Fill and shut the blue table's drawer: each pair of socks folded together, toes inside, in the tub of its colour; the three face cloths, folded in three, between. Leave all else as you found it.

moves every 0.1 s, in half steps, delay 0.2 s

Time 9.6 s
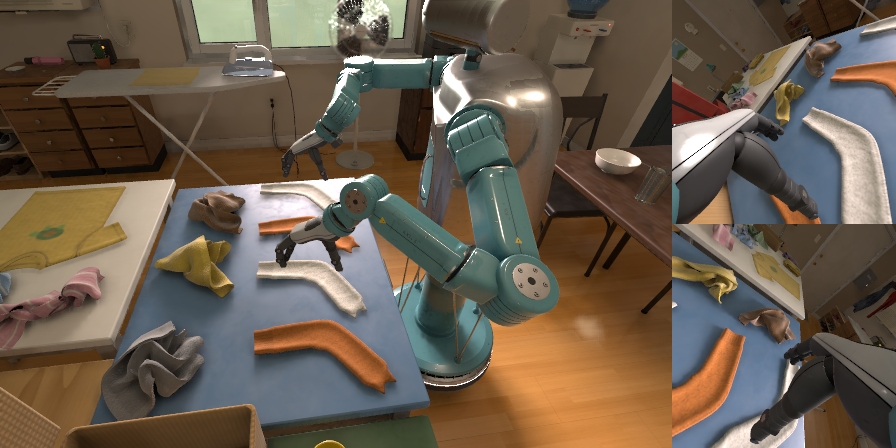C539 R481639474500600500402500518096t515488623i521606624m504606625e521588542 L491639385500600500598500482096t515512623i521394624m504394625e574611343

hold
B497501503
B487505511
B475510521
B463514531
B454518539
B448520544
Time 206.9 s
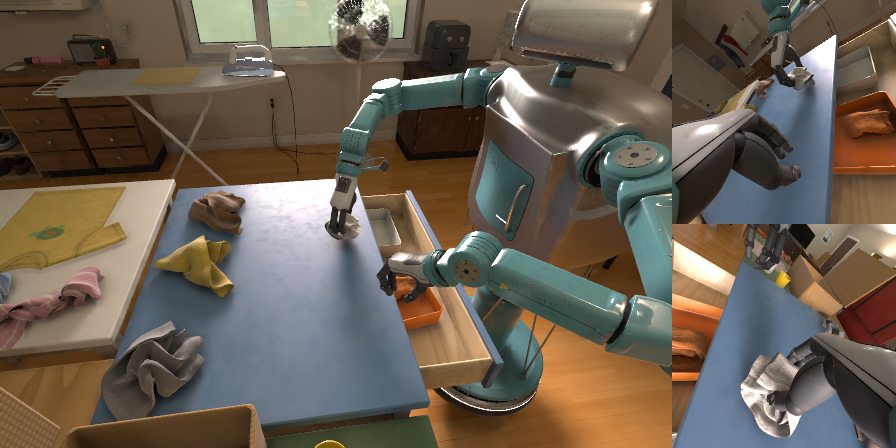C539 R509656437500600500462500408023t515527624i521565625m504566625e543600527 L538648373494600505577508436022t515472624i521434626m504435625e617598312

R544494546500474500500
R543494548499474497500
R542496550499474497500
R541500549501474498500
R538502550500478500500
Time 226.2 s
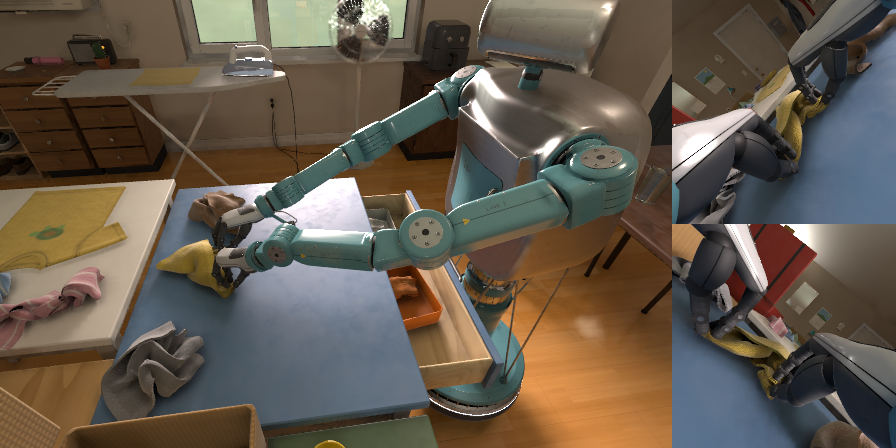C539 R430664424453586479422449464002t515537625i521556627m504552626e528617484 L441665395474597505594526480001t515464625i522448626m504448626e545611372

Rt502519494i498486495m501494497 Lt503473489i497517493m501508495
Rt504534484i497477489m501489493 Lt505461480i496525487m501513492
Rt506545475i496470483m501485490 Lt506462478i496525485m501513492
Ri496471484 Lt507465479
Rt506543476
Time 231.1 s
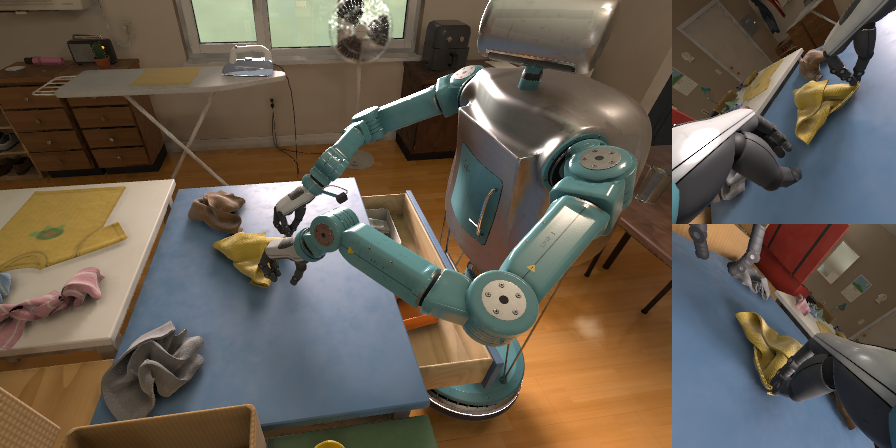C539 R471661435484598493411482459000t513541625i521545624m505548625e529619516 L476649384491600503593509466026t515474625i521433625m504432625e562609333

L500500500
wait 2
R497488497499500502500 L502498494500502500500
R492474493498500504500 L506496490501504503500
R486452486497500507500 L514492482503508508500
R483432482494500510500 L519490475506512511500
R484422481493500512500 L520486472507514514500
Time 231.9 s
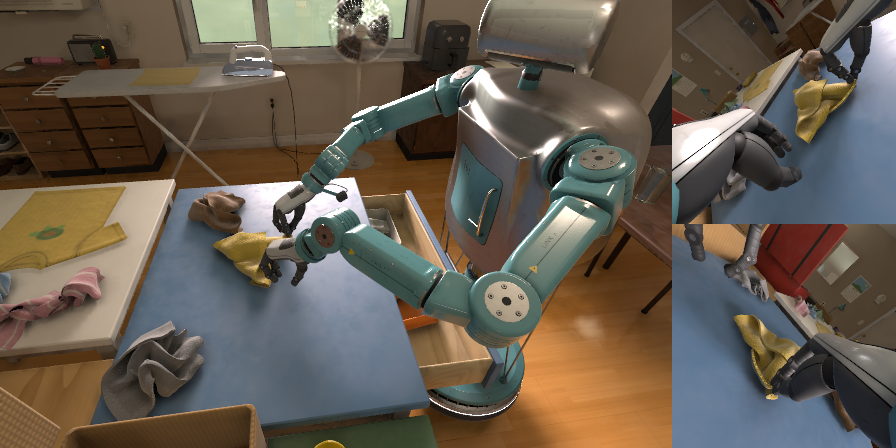C539 R470658434483598492411481459000t513541625i521545624m505548625e529618516 L477649383491599503593510464026t515474625i521433625m504432625e563609331

R487422484495500513500 L521486474506514513500
R490420487494500515500e488472497 L521486474506514513500
R496420490494500515500e488470502 L521486476506514513500
R502422494494500515500 L520486478508516512500
R508420497492500514500 L519484480509514510500
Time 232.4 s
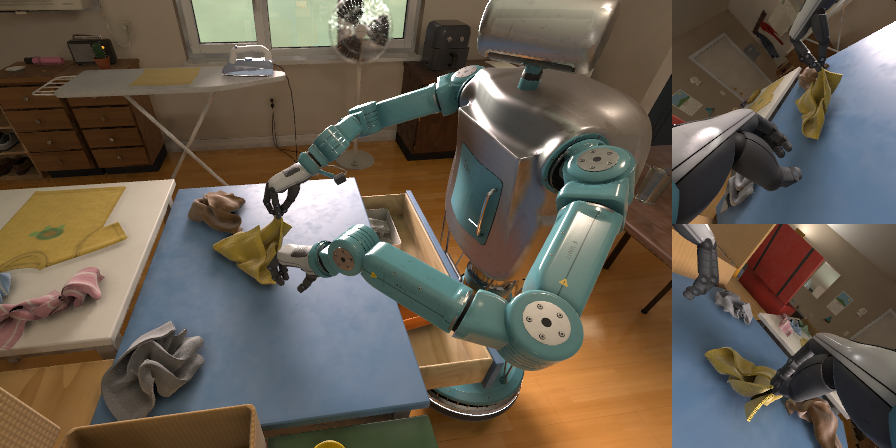C539 R466638430472595487414469460000t513541625i521545624m505548625e526612514 L482645376480597510586523454026t515474625i521433625m504432625e574609323

R509418499491500516500 L518482482509514510500
R513420499493500517500 L519484484508514512500
R515420500494500515500 L518482483508514512500
R517420500492500514500e493472506 L518484483509514510500
R516420502491500516500e494470509 L517484485509514510500
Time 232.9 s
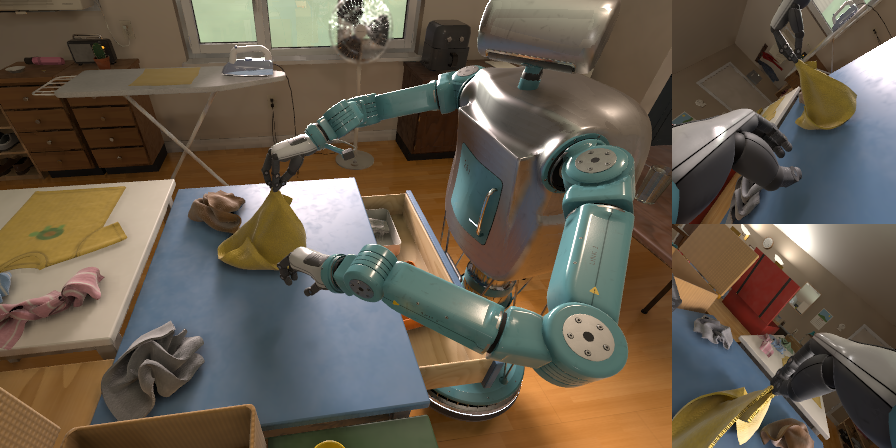C539 R468617429459589481419454463000t513541625i521545624m505548625e524606516 L487641372471594521576535446026t515474625i521433625m504432625e582608317

R518422503493500517500 L518486488508514512500
R518422503493500517500 L518488488509514510500
R518422503491500516500 L520490489508512507500e520500493
R520420504491500516500 L519490490508512507500
R522422505493500517500 L521490491508512507500
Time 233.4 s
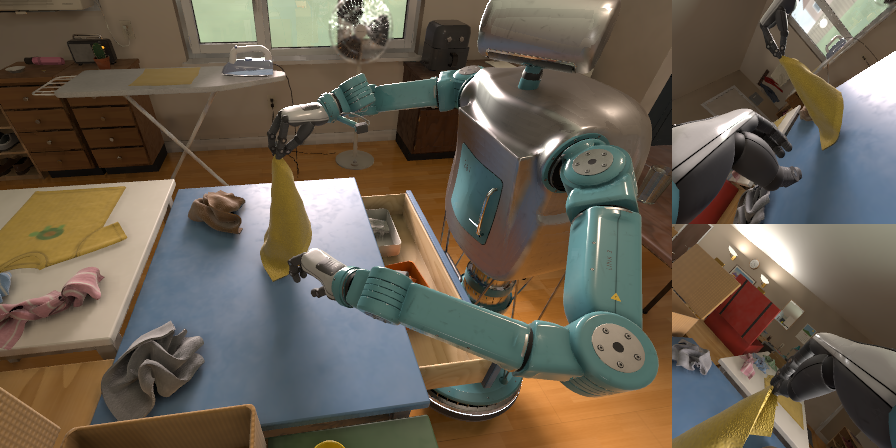C539 R472595429446581476427441466000t513541625i521545624m505548625e523599517 L491636368466588532565547440026t515474625i521433625m504432625e589609314

R524424505493500517500e495470502 L518492492508512507500
R524428505491500516500e496470505 L518492492508510507500
R518444503493500512500 L513494494507508505500
R510464502497500507500 L510496497503506503500
R504484500
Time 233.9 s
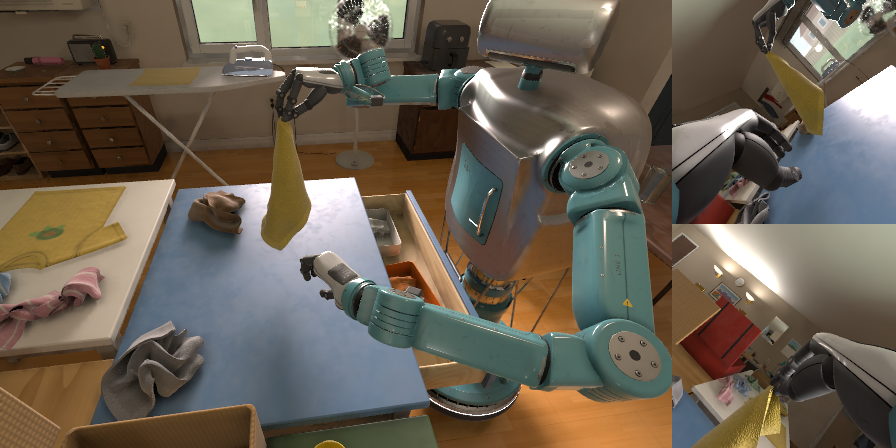C539 R477574430435570470437428471000t513541625i521545624m505548626e521592517 L496634366463583542555556437026t515474625i521433625m504432625e594611313

hold
L500500500
hold
hold
hold
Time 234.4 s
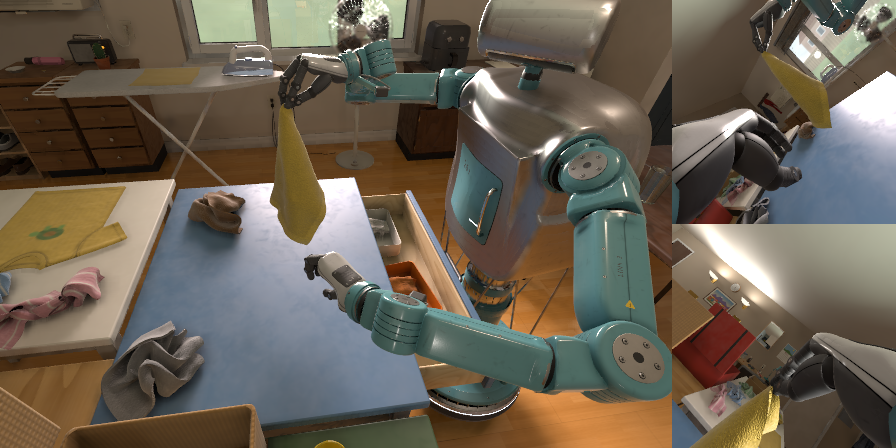C539 R479569430432567469439426472000t513541625i521545624m505548626e521590517 L497633366463582544552557437026t515474625i521433625m504432625e595611313

hold
R502500501
hold
hold
hold
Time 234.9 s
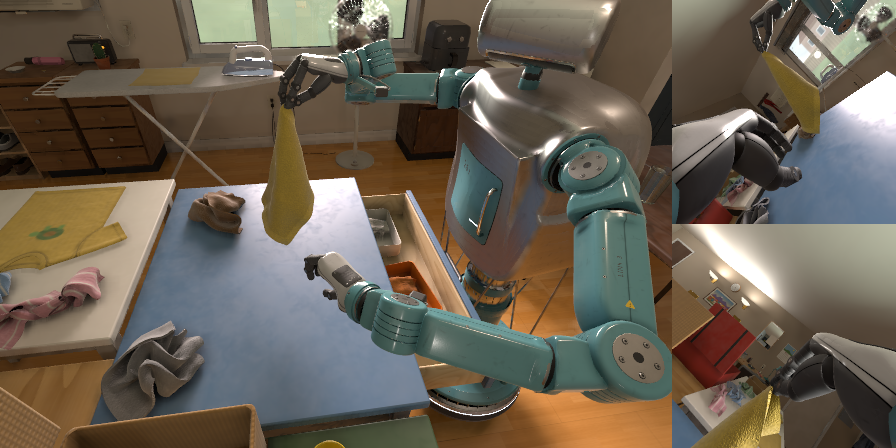C539 R479569430433567469439426472000t513541625i521545624m505548626e521590517 L497633366463582544552557437026t515474625i521433625m504432625e595611313

hold
hold
hold
hold
hold
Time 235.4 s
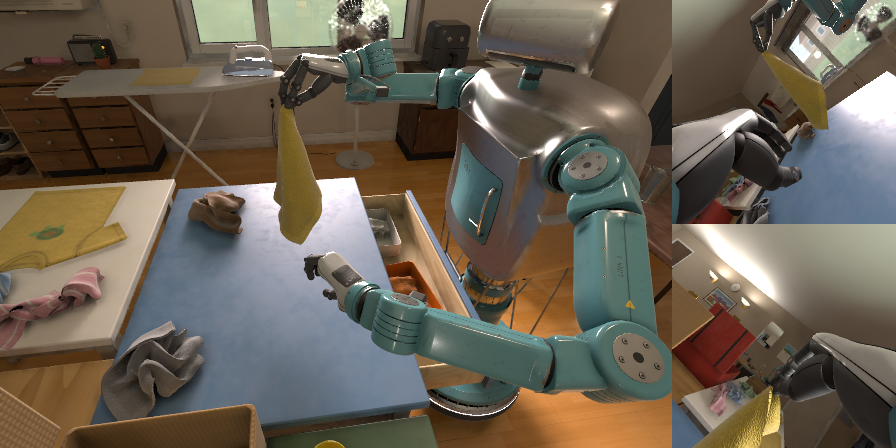C539 R479569430433567469439426472000t513541625i521545624m505548626e521590517 L497633366463582544552557437026t515474625i521433625m504432625e595611313

hold
hold
hold
hold
hold
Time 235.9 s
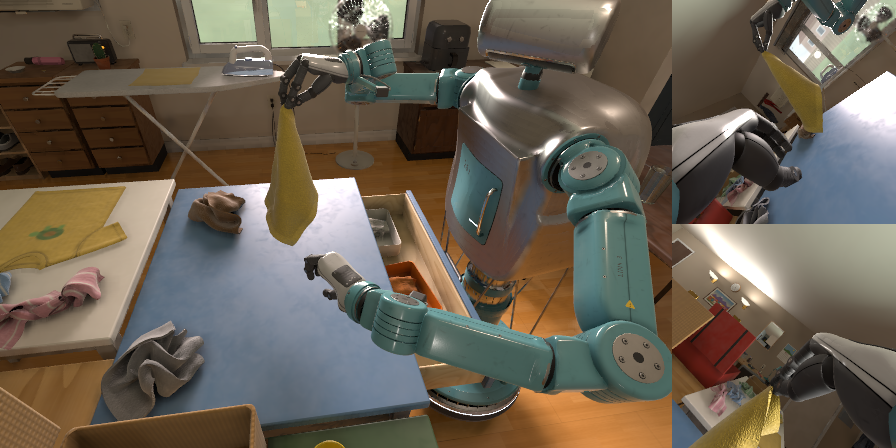C539 R479569430433567469439426472000t513541625i521545624m505548626e521590517 L497633366463582544552557437026t515474625i521433625m504432625e595611313

hold
hold
hold
hold
hold
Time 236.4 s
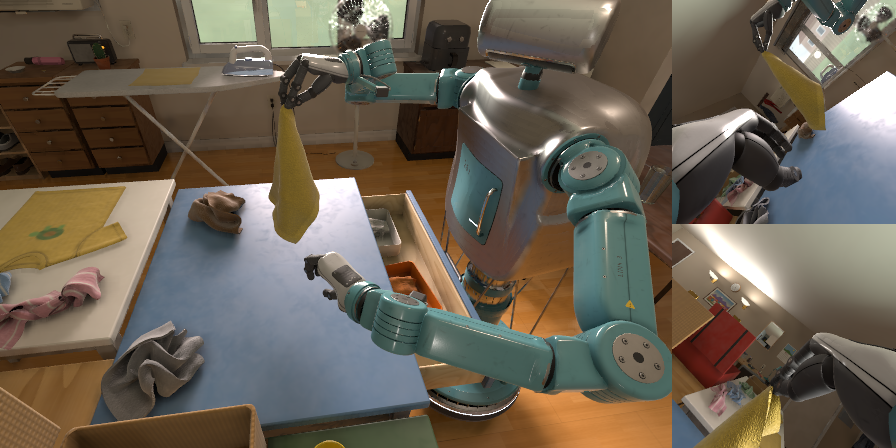C539 R479569430433567469439426472000t513541625i521545624m505548626e521590517 L497633366463582544552557437026t515474625i521433625m504432625e595611313

hold
hold
hold
hold
hold
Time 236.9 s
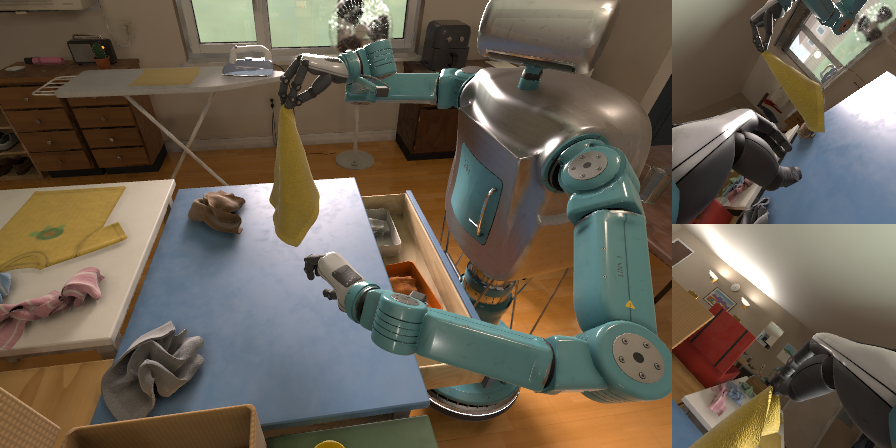C539 R479569430433567469439426472000t513541625i521545624m505548626e521590517 L497633366463582544552557437026t515474625i521433625m504432625e595611313

hold
hold
hold
hold
hold
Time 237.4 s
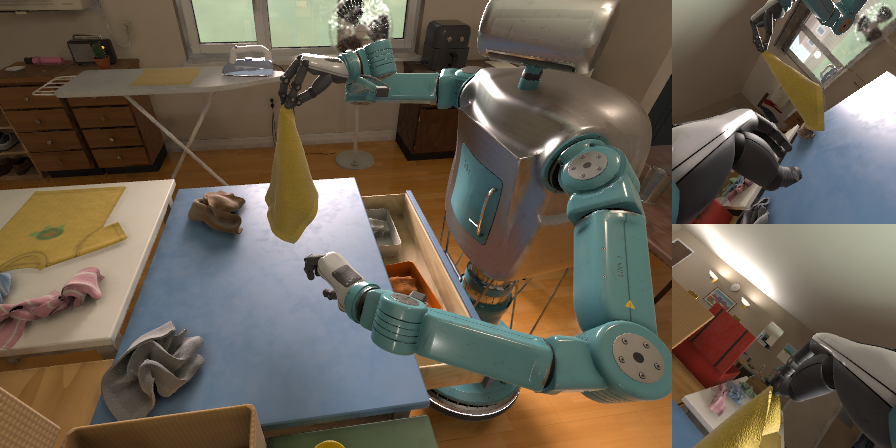C539 R479569430433567469439426472000t513541625i521545624m505548626e521590517 L497633366463582544552557437026t515474625i521433625m504432625e595611313

hold
hold
hold
hold
hold
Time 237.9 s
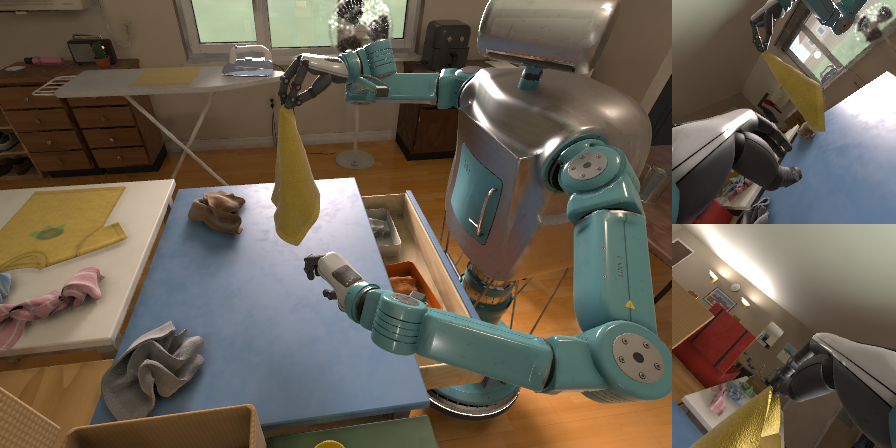C539 R479569430433567469439426472000t513541625i521545624m505548626e521590517 L497633366463582544552557437026t515474625i521433625m504432625e595611313

hold
hold
hold
hold
hold
